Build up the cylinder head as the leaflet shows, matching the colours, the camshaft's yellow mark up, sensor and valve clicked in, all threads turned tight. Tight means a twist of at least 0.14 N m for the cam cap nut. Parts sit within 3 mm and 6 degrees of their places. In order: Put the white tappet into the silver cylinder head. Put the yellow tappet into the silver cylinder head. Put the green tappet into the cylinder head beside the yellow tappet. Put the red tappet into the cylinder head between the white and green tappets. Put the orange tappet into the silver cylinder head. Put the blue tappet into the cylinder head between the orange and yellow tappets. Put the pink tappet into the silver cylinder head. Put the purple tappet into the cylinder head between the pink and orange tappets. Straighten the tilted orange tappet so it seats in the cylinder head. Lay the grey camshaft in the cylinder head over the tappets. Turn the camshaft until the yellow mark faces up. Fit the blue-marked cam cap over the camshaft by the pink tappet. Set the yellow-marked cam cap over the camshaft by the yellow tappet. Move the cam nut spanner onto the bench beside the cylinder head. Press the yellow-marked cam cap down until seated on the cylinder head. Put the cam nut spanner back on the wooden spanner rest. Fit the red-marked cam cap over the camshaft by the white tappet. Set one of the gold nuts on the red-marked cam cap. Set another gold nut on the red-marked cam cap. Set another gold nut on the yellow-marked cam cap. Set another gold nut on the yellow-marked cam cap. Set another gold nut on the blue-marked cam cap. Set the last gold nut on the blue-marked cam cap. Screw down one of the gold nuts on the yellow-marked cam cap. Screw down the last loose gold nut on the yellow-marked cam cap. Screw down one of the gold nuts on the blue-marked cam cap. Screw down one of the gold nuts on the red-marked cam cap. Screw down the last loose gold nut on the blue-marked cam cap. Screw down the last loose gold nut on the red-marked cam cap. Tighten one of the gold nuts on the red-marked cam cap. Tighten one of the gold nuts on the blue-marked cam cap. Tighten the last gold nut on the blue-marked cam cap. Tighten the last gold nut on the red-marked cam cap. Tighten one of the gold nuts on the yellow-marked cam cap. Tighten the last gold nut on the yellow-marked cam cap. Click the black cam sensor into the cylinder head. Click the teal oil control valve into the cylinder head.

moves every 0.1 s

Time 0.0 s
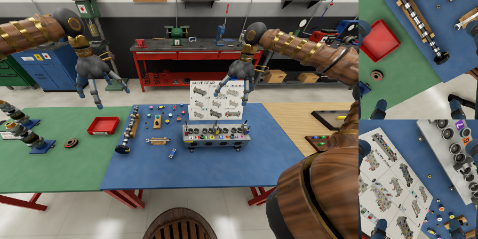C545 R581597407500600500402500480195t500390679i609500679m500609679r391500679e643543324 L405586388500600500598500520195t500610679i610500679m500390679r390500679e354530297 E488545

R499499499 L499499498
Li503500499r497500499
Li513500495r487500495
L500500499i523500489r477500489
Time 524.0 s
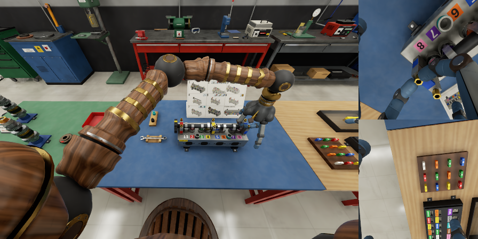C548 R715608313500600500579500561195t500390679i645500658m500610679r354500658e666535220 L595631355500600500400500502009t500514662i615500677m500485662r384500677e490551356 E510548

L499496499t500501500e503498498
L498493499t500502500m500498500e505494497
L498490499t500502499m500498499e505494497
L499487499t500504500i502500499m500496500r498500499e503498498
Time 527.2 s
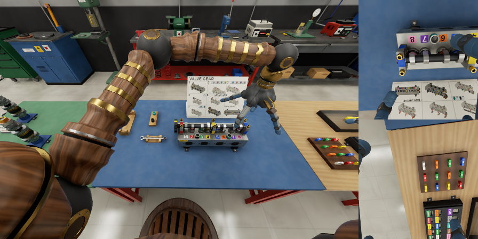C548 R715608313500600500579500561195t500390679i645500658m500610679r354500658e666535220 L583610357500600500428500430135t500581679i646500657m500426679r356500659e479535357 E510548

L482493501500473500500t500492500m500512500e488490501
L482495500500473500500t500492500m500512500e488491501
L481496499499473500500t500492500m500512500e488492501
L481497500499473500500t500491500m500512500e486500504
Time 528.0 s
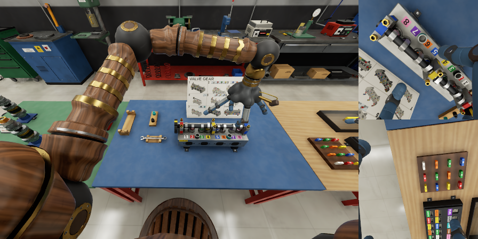C548 R715608313500600500579500561195t500390679i645500658m500610679r354500658e666535220 L568609358500600500504500400080t500556679i646500657m500456679r356500659e464530360 E510548

L480503499500473500500t500487500m500513500
L481504498499473500500t500487500m500513500
L481505498499474500500t500487500m500513500
L480506498500474500500t500487500m500514500
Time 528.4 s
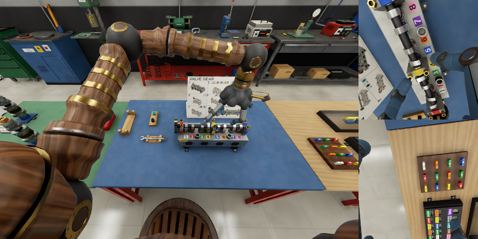C548 R715608313500600500579500561195t500390679i645500658m500610679r354500658e667535220 L560611357500600500544500410049t500540679i646500657m500471680r356500659e456531362 E510548

L480507497500475500500t500487500m500509499e488493499
L481508497500476500500t500487500m500507499
L483509498500479500500t500487499m500504499
L485510498500483500500t500498499m500505499
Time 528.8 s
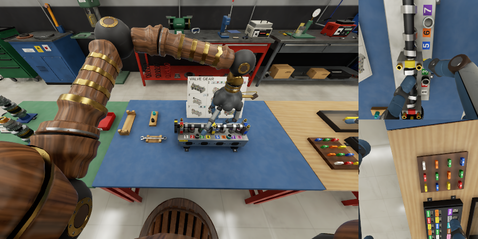C548 R715608313500600500579500561195t500390679i645500658m500610679r354500658e667535220 L552615357500600500572500430024t500523679i646500657m500480679r356500659e449528362 E510548

L489510498500487500500t500497497i497500503m500509496r501500500
L491510499500489500500t500496500i501500500m500501500r498500498
L494509499499492500500t500497500i500500501m500501499r498500498
L496508498500495500500t500496499i496500504m500504498r499500499e502503501
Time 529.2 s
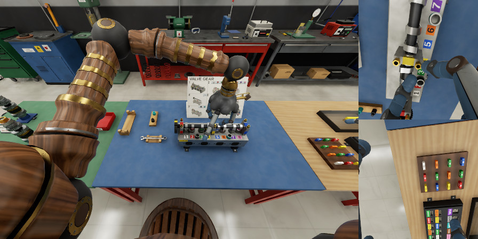C548 R715608313500600500579500561195t500390679i645500658m500610679r354500658e667535220 L550620357500600500581500442017t500521678i646500658m500484677r358500661e447529362 E510548

Lt500500501i500500499m500497502r496500496e503500500
L499500499t500500501i501500499m500499500r496500497
Lt500497499i501500499m500503499r497500498
Lt500499500i505500496m500497501r496500496
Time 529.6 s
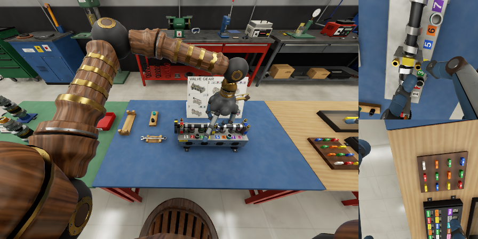C548 R715608313500600500579500561195t500390679i645500658m500610679r354500658e667535220 L549621356500600500582500443014t500519678i642500661m500485677r356500659e447528362 E510548

L498500499
L498503499500498500500i504500496r497500497
L498506499500496500500m500498501r497500497
L499509499500496500500
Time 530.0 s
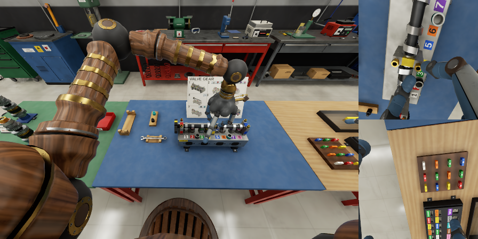C548 R715608313500600500579500561195t500390679i645500658m500610679r354500658e667535220 L549623356500600500584500446019t500520678i646500657m500481679r358500661e447529362 E510548

L499511499500496499500
L499511499
L498508499r497500497
hold
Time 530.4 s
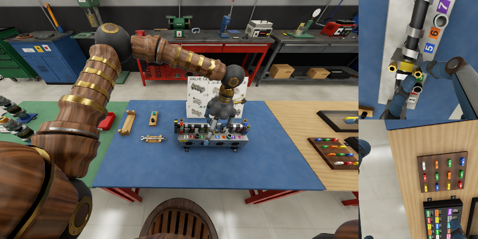C548 R715608313500600500579500561195t500390679i645500658m500610679r354500658e667535220 L549627356500600500586500448019t500520679i646500657m500481679r359500662e447532363 E510548

hold
L499499499r497500497
hold
Lt500498500m500503500r494500495
L499500499500501500500t500496500m500505500
L499499499500503500500t500496500m500505500e505499499
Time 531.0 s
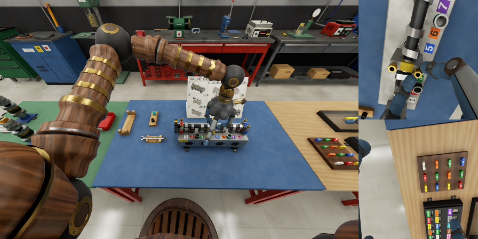C548 R715608313500600500579500561195t500390679i645500658m500610679r354500658e667535220 L549627356500600500585500448015t500518679i646500657m500483679r357500660e447532363 E510548

L499499499500508500500t500496500m500506500
L499499499500515500500t500496500m500501499
L499500499500529500500t500495500
L499500499500541500500t500499499i499500501m500505497e501512504
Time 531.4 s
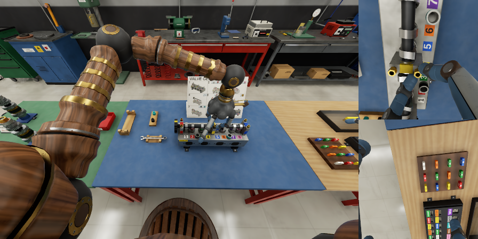C548 R715608313500600500579500561195t500390679i645500658m500610679r354500658e667535220 L549627356500600500569500427010t500514679i646500657m500484679r355500658e447534364 E510548

L499500499500547500500t500497497i497500503m501510496r501500501
L498499499500548500500t500494495i493500506m501515493r506500505e500514504
L499499499500548500500t500492496i492500506m501515493r510500508
L499499498500548500500t500492496i492500506m501513493e501512503
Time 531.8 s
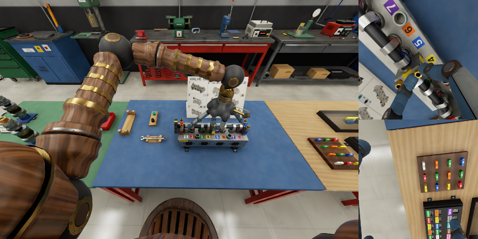C548 R715608313500600500579500561195t500390679i645500658m500610679r354500658e667535219 L549627356500600500504500400008t500514678i640500662m499486679r360500663e446539365 E510548

L499499498500548500500i492500506r508500506
L499499498500548500500i492500505r508500506e502510502
L499499498500548500500i492500505r508500505
L499499498500548500500i492500505r508500505e503510502
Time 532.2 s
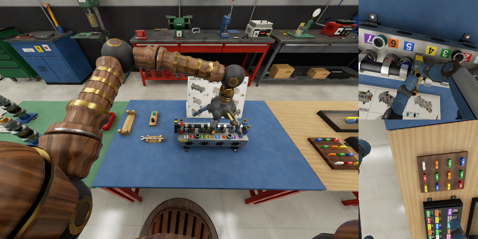C548 R715608313500600500579500561195t500390679i645500658m500610679r354500658e667535219 L549627356500600500436500423008t500514679i630500669m499486679r370500670e446543366 E510548

L499499499500548500500i492500505m502513493
L499499499500548500500i492500505r506500503e502510502
L499500499500548500500i491500504
L499499499501548500500i492500504r505500502e504507501
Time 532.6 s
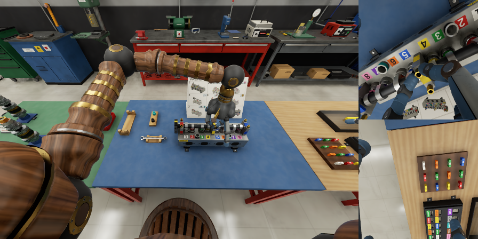C548 R715608313500600500579500561195t500390679i645500658m500610679r354500658e667535219 L549627356500600500401500487008t500514679i621500675m499486679r378500674e445548367 E510548

L499499499501548500500r505500502
L499499498500548500500e503508501
L499499498500548500500m502512494r504500502
L499499499500548500500e503507501
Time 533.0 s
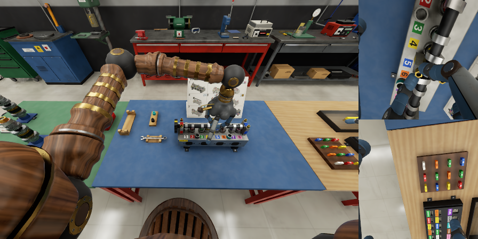C548 R715608313500600500579500561195t500390679i645500658m500610679r354500658e667535220 L549627356500600500417500556008t500515679i616500677m500487679r382500676e445551367 E510548

L499499499500548500500
L499500498500548500500e502508501
L498500499500548500500
L498499499501548500500e504504500
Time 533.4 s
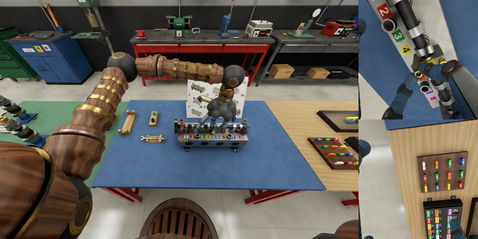C548 R715608313500600500579500561195t500390679i645500658m500610679r354500658e667535220 L549627356500600499477500597008t500515679i616500677m500487679r384500677e445554368 E510548

L499499499501547500500
L499499499500547500500e502506501
L499500499500546500500t500491495m500511494
L499500499500546500500e503504500
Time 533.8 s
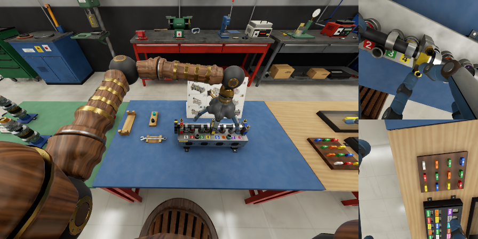C548 R715609313500600500579500561195t500390679i645500658m500610679r354500658e667535220 L549628356500600500546500589008t500514679i616500677m501487679r384500677e445557368 E510548

L499499499500546500500
L499499499500546500500e503504500
L499500499500537499500
L499499499500518499500
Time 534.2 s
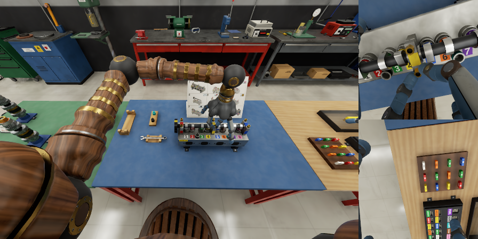C548 R715607313500600500579500561195t500390679i645500658m500610679r354500658e667535220 L549627356500600500591500542008t500514679i616500677m501487680r384500677e445557368 E510548

hold
L499500499500500500500t500491495m498511494
hold
L499499499
L499499499501498500500t500495497m499506497
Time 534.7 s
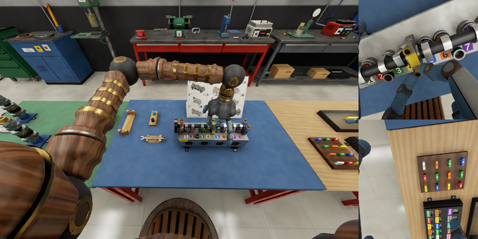C548 R715607313500600500579500561195t500390679i645500658m500610679r354500658e667535220 L549627356500600500592500539008t500514679i616500677m501487680r384500677e445557368 E510548

L499499499501495500500t500499500m500501500
L499498499500488500500t500501500m500499500
L499498499500478500500t500502500m500499500e502498500
L499499499500468499500t500502499m500498499
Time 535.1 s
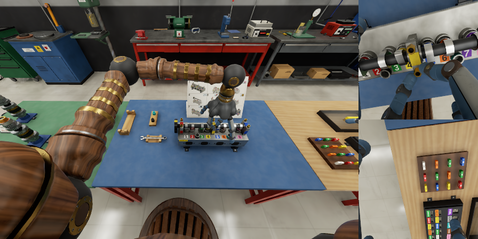C548 R715608313500600500579500561195t500390679i645500658m500610679r354500658e667535220 L549627356500600500583500556011t500516679i616500677m501485680r384500677e445557368 E510548

L499499499500459499500t500503499m500498499e501497500
L498499499500455500500t500504500m499496499
L498498499500454500500e504493499
L499499499500454500500t500500501i513500494r488500493
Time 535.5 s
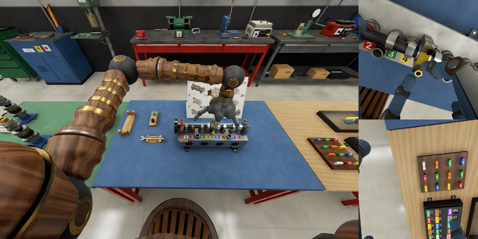C548 R715608313500600500579500561195t500390679i645500658m500610679r354500658e667535220 L549627356500600500532500595019t500520679i616500677m501481679r384500677e445555368 E510548

L499499499500454500500t500499500i519500489r483500491e504494499
L499499499500454500500i522500486r480500488
L499499499500454500500i517500487m499500500r484500489e502497500
L499499499500454500500i512500491r487500490e503494499
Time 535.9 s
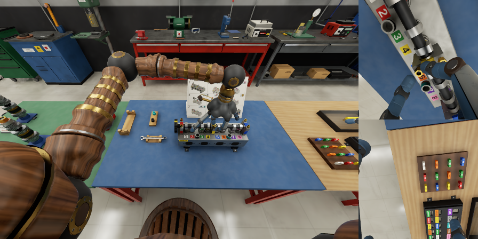C548 R715608313500600500579500561195t500390679i645500658m500610679r354500658e667535220 L549627356500600500463500593019t500519679i638500664m500480679r364500665e445553368 E510548

L498500500500454500500i507500494r491500493
L499499499500454500500r494500495e503495499
L499498499500453499500
L499499499500454499500i503500497e503494499
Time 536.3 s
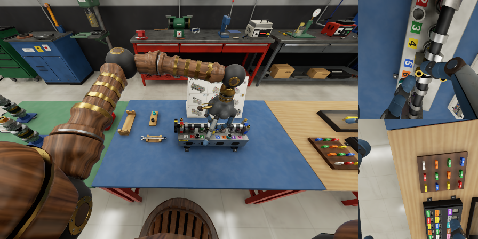C548 R715607313500600500579500561195t500390679i645500658m500610679r354500658e667535220 L549626356500600500411500546019t500519679i641500662m500480679r355500658e445549367 E510548

L498500499500454500500i503500497
L499499499500454500500i503500497e504493499
L499499499500454500500
L499499500500454500500i503500497e503494499
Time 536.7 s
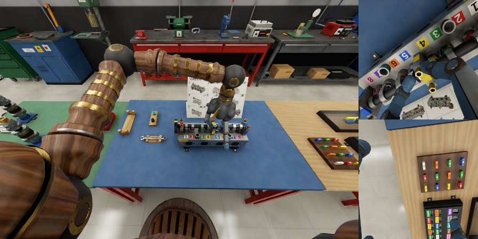C548 R715608313500600500579500561195t500390679i645500658m500610679r354500658e667535220 L549627356500600500403500477019t500519679i640500663m500480679r354500657e446546367 E510548

L498500499500453499500i503500497
L498499499500452499500i503500497e502491498
L499499499500452500500
L499498499500452500500i505500496e504491498
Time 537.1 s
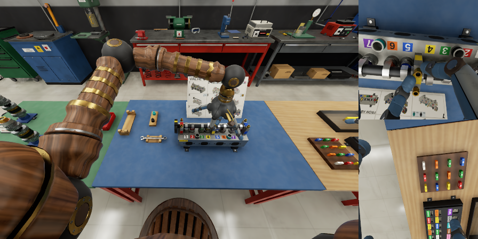C548 R715608313500600500579500561195t500390679i645500658m500610679r354500658e667535220 L549627356500600500442500418019t500519679i637500665m500480679r354500657e446542366 E510548

L499499499500452499500
L499499499500452499500e503492498
L498500499500452500500i505500496e505489497
L499500499500452500500i505500496
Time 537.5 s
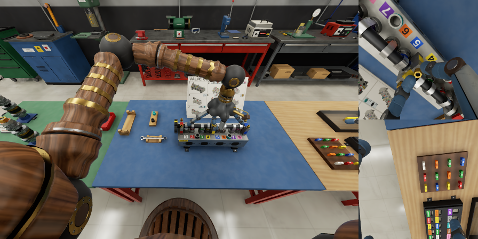C548 R715608313500600500579500561195t500390679i645500658m500610679r354500658e667535220 L549627356500600500512500401019t500519679i642500661m500480679r354500657e447538365 E510548

L499500499500452499500e504491497
L499500499500453499500
L498500500500465500500
L498499499500484500500i502500498e503497499
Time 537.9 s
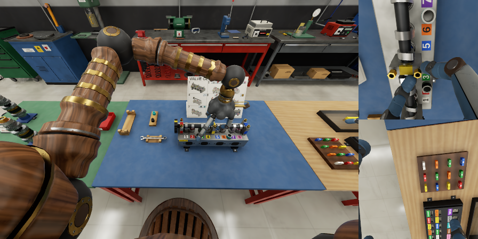C548 R715608313500600500579500561195t500390679i645500658m500610679r354500658e667535220 L549627356500600500571500429019t500519679i644500659m500480679r354500657e447534364 E510548

L499499499500496499500
hold
Li503500497
L499499499500501500500t500496500i502500498m500506499
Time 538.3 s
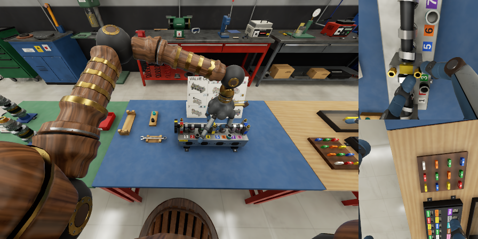C548 R715608313500600500579500561195t500390679i645500658m500610679r354500658e667535220 L549627356500600500573500432019t500519679i644500660m500480679r354500657e447533363 E510548

L499499499500502500500
L499499499500502500500t500495500m500505500
L499499499500502500500t500495500m501500500
L499499499500505500500t500499500m500501500
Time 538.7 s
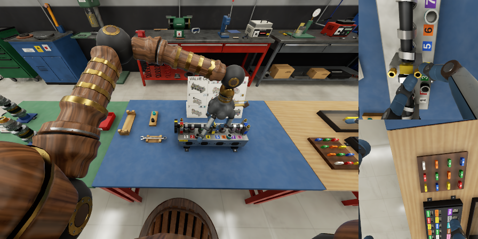C548 R715608313500600500579500561195t500390679i645500658m500610679r354500658e667535220 L549627356500600500571500430011t500514679i643500660m500484679r354500657e447533363 E510548

L499500499500511500500t500498498i502500498m500506497r501500501
L498500499500522500500t500495496i499500501m500512494r507500506e502506502
L498499499500536500500t500493495i494500505m501514492
L499499499500545500500t500493496i492500506r508500506e502511503
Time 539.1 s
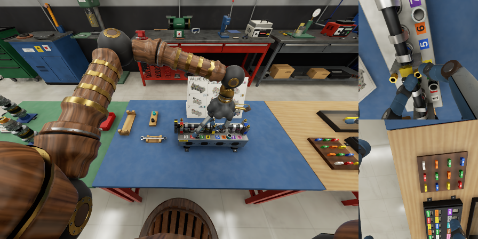C548 R715608313500600500579500561195t500390679i645500658m500610679r354500658e667535220 L549627356500600500544500410009t500514678i641500662m500485679r359500662e447536364 E510548

L499499499500548500500i491500507m501512493r508500506
L499499499500548500500i493500505r508500506e501512503
L499499499500548500500i493500505r508500505
L499499499500548500500i496500503r508500505e502513503
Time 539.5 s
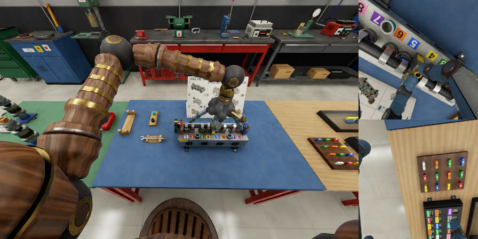C548 R715608313500600500579500561195t500390679i645500658m500610679r354500658e667535220 L549627356500600500472500404008t500514678i631500670m500486678r368500668e446541366 E510548

L499499499500548500500i497500502r508500505
L499499499500548500500i499500500r508500505e502510502
L499499499500548500500r509500505
L499499498500548500500e501509502
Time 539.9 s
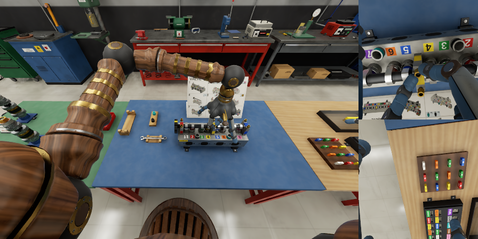C548 R715608313500600500579500561195t500390679i645500658m500610679r354500658e667535220 L549627356500600500415500447008t500514678i625500674m499486678r378500674e446545367 E510548

L499499498500548500500
L499499499500548500500r503500501e503507501
L499499499500548500500
L499499499501548500500m502511494r503500501e502508501
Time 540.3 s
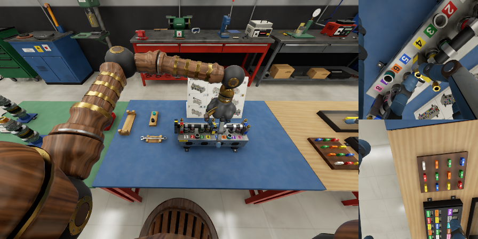C548 R715608313500600500579500561195t500390679i645500658m500610679r354500658e667535219 L549627356500600500402500518008t500514678i623500675m499486678r383500677e445549367 E510548

L499499499500548499500
L499499498500548500500e502507501
L499499498500547500500
L499499498500548500500e502506501
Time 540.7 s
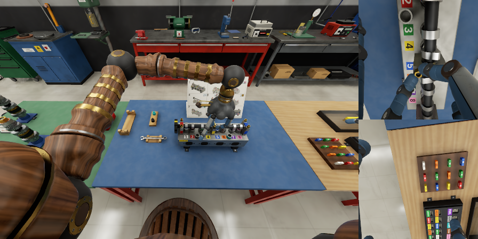C548 R715608313500600500579500561195t500390679i645500658m500610679r354500658e667535219 L549627356500600500438500579008t500514678i623500675m500486678r384500677e445552368 E510548

L499499499500548500500
L499499499501548500500e504504500
L499499498500548500500
L499499498500548500500e501507501
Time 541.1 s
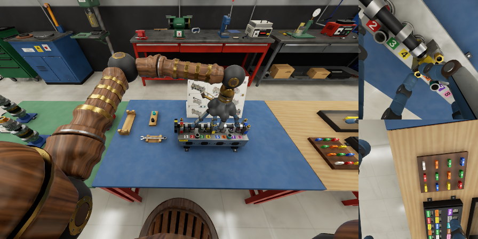C548 R715607313500600500579500561195t500390679i645500658m500610679r354500658e667535220 L549627356500600500507500600008t500514678i623500675m501486678r385500677e445554368 E510548

L499499499500548499500t500492496m499510495
L498499499500548500500e503504500
L498499499500548500500
L499499499500547500500e504503500
